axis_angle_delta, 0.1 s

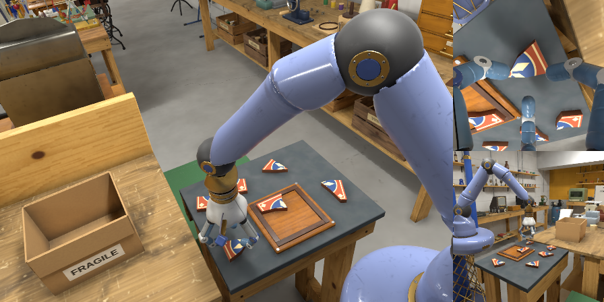R 412 268 49, 0 -1 -100, 87 49 -1, 45, tips 0 -32 134, 26 15 132, -26 15 132. Base. Camera -45 410 693, 74 -26 -63, -42 -90 -12

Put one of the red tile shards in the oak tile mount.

position: 0.0 0.0 -0.4; gripper: 4.8; thumb: 0.0 0.0 -0.2; index: 0.2 0.1 0.1; middle: -0.2 0.1 0.1
base: 0.0 0.0 0.0
